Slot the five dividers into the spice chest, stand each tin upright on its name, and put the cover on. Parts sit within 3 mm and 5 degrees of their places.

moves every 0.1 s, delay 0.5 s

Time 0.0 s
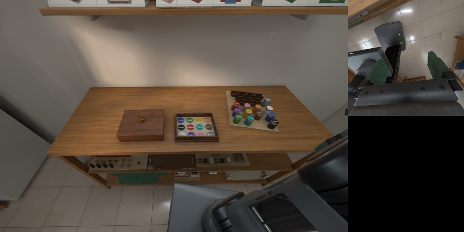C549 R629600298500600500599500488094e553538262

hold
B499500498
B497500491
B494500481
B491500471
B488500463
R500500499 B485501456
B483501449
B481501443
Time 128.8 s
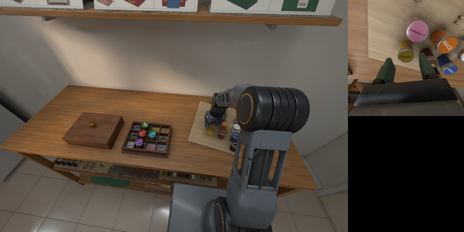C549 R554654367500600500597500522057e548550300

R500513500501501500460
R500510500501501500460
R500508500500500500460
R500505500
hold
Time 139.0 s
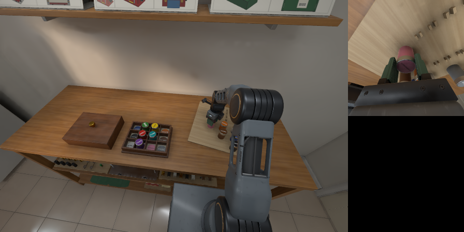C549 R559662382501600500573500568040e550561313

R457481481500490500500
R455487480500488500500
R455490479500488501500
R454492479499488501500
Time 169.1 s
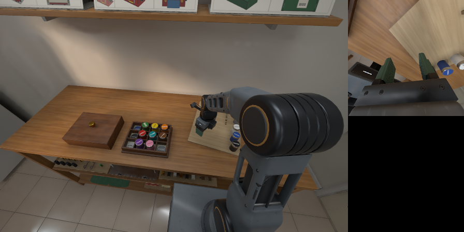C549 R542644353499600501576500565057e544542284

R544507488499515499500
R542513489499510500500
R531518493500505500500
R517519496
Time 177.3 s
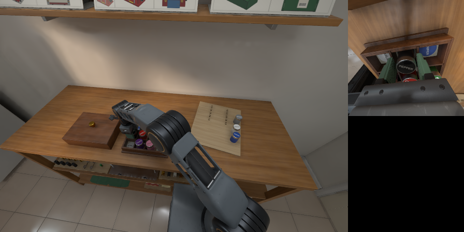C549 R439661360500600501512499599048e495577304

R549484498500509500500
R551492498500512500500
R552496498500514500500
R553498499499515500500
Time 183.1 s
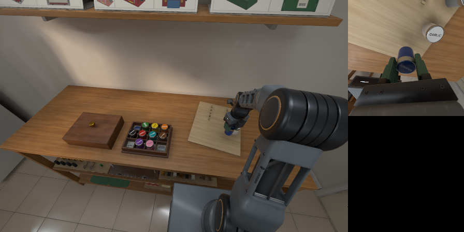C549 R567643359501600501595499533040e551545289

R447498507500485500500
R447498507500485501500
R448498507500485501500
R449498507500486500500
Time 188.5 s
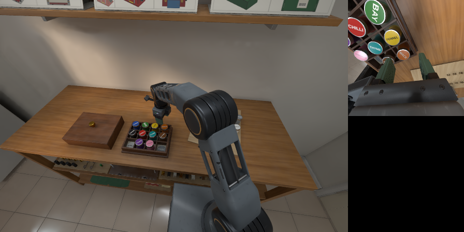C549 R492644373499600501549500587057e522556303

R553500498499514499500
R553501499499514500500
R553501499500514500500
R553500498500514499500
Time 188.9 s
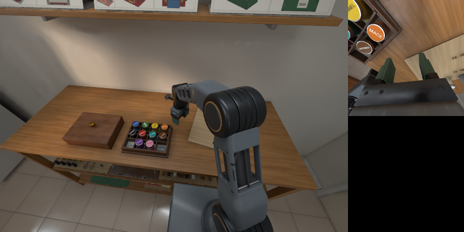C549 R513645372499600501565500576057e532551300

R554500498500515499500
R553501499500515500500
R553501499500514500500
R553501498500514499500
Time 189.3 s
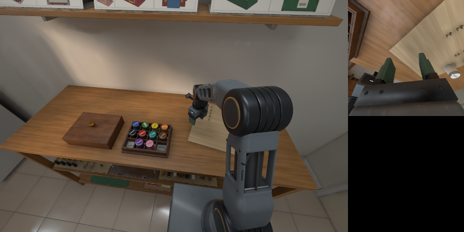C549 R536645372499600500580500560057e541549299

R553501498500514499500
R552503499500512500500
R551508499500509500500
R547512499500505499500
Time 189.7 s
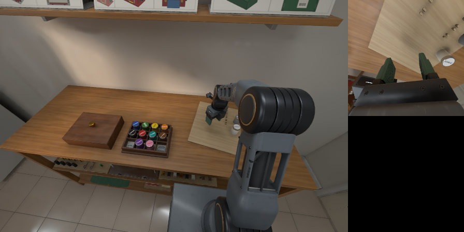C549 R560645371499600500591500541057e550550299

R532517499500502499500
R516519500
R506512501
R502504501
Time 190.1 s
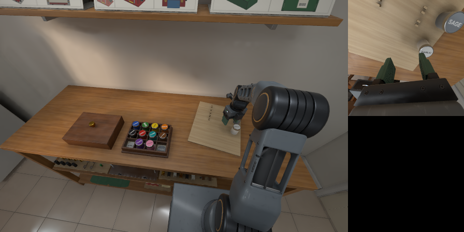C549 R584647370499600500597501524057e559552301

hold
hold
hold
R499507500
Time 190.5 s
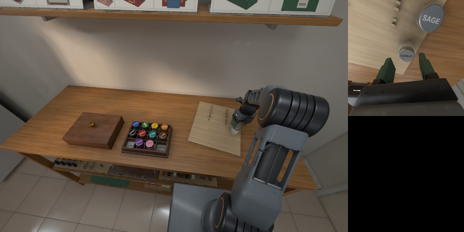C549 R593654370500600500598500522057e564556304

R499515500
R499516501
R500513501500500500460
R500510500500500500460
R500507500500500500460
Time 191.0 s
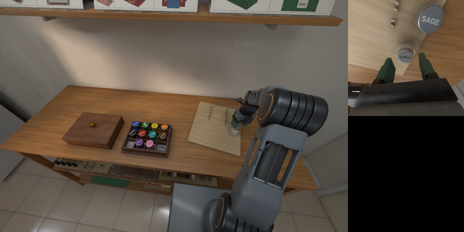C549 R593654370500600500598500522057e565557305

R500504500
hold
R500500500500500500460
R500500500500500500460
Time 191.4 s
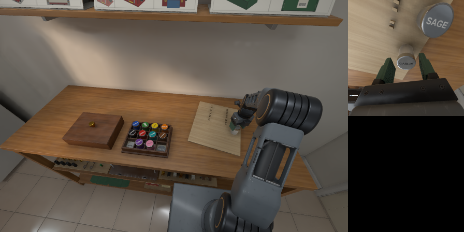C549 R593661370500600500598500522057e565559307

R500500500500500500490
R500500500500500500490
R500500500500500500490
hold
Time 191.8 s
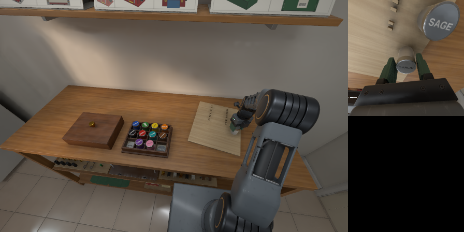C549 R593662370500600500598500522041e566560308

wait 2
R497488499
R492477498
R478472496500499500500
R463473494500497500500
R453478492500493500500
R449484491499489500500
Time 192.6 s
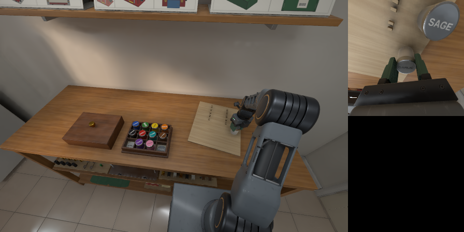C549 R592660370500600500598500522040e565559307

R448490492499487500500
R447493492500486501500
R447495491500486501500
R446496491500486501500
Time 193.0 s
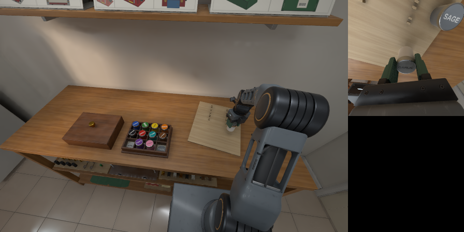C549 R578649368501600500596499527040e557551299

R446496491500486500500
R447496491500486500500
R446497491499485501500
R446496492499485501500
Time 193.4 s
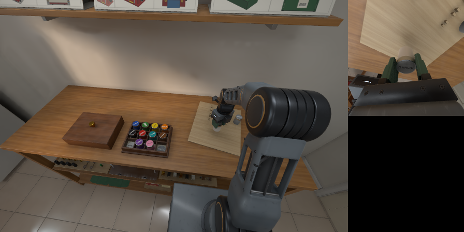C549 R555645364501600500589499546040e548546294

R447496493500486501500
R446496492500486501500
R446496492500486500500
R446496492500486500500
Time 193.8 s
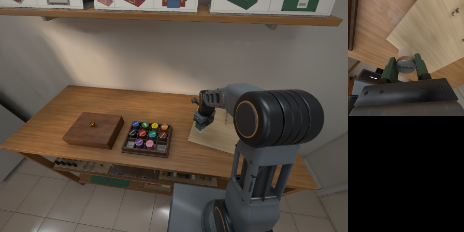C549 R528643359501600500575500567040e540545290

R446496492500486501500
R446496492500486501500
R447496492500486501500
R447496492500486501500
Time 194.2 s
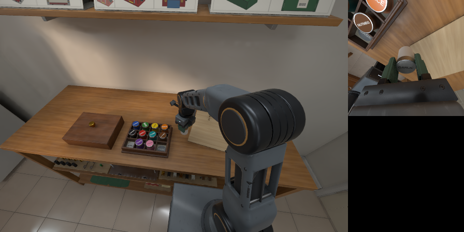C549 R507642356501600500561500579040e532545289

R446496492500486500500
R446496492500486500500
R446497492500486501500
R447498492500487501500
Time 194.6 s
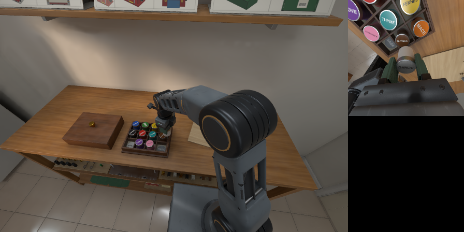C549 R483640352500600500543500590040e524547289

R448502493500491501500
R452507493500495500500
R466514495
R481518498
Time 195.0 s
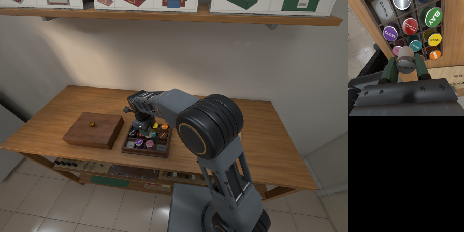C549 R459638348500600500522500597040e513553291

R493512499500500501500
hold
hold
hold
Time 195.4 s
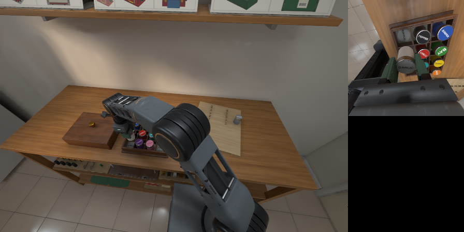C549 R439641345501600500513500599040e501562293

hold
hold
R500509501
R500519502
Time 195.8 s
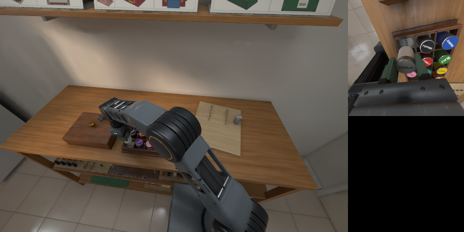C549 R437644344500600500513500599040e499563294

R500525502
R500525501500499500500
R500522500
R500518500
R500512500
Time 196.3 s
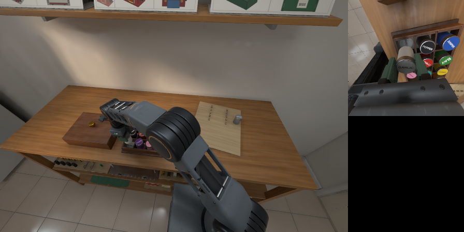C549 R437649345500600500513500599040e498565295

R500509499500500500510
R500505500500500500508
hold
hold
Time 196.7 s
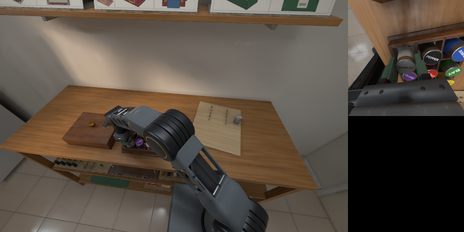C549 R437659345500600500512500599040e496569297

hold
hold
hold
hold
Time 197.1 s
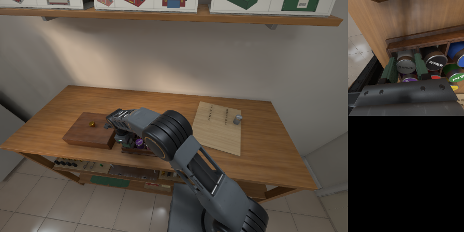C549 R437661345500600500512500599050e495570297

R501488500
R503476500500500500509
R514469503500501501500
R528469507
R540476510500504500500
R547485512500507499500
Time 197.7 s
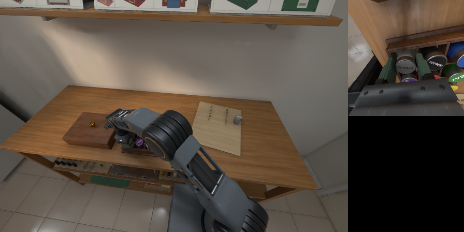C549 R438658345500600500512500599048e496569297

R550492513500509499500
R551495514500511500500
R551498513500512500500
R551500513500513500500
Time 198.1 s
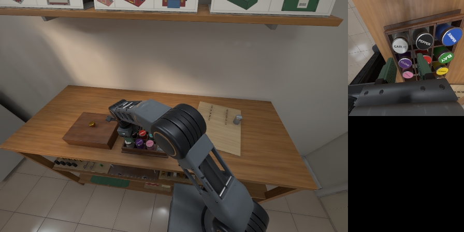C549 R448647348499600500515500599057e505560295

R550500513500513499500
R550500513500513499500
R550501513500512500500
R551501514500512500500
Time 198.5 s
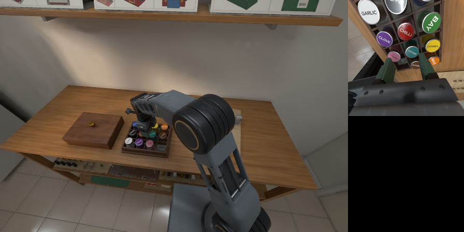C549 R474644355499600500533500594057e516553294

R550500514500512499500
R550501513500513499500
R550501513500513499500
R551501513500512499500
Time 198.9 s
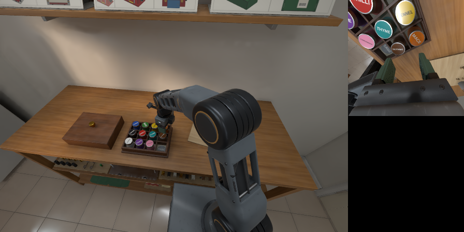C549 R493644360499600500549500587057e526549294

R550500513500512500500
R550500514500513500500
R550501514500513499500
R550501514500512499500
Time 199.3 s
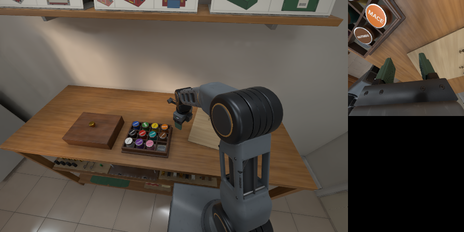C549 R516645366500600500565500576057e534548296

R550500513500512500500
R550500513500512500500
R550500514500512499500
R550501514500513499500
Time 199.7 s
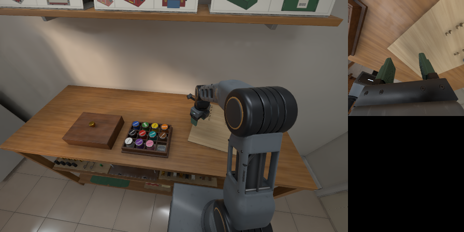C549 R538645372500600500578500562057e542550299

R551501514500513499500
R551501514500512500500
R550501513501511500500
R550503513501510499500
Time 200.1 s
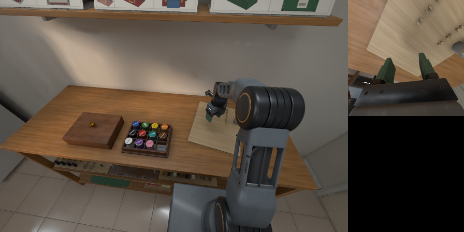C549 R561645378500600500588500547057e550553304

R547507513500507499500
R543512512500504500500
R530517509
R515519504
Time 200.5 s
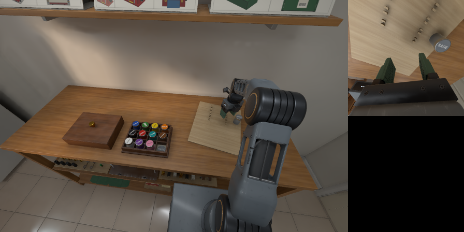C549 R583646384500600500596500529057e560560310

R505512502
hold
R500500500
hold
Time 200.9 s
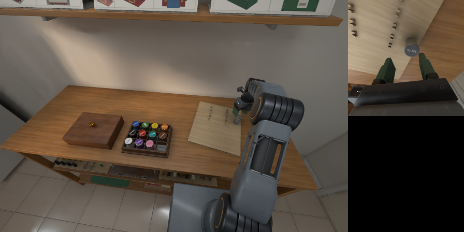C549 R602652389499600500598501522057e569570316

hold
hold
R499507499
R499514499
R500516500
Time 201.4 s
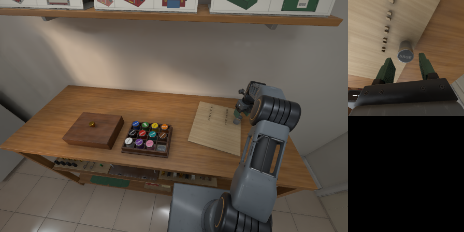C549 R603654389500600500598500522057e570572317

R500513500500500499460
R500510500500500499460
R500507500500500500460
R500504500
R500502500500500500460
